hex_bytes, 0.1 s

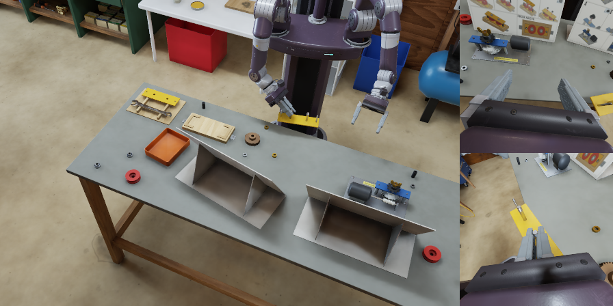R 279 1345 1391, 66 58 -47, -58 0 -81, 9. L 569 1297 1264, -40 57 -72, -88 0 48, 94. Base. Camera 1452, 1 76 65, 100 -1 0

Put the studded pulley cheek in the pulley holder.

800800800800800800FF98008008008008008000008266B27B9
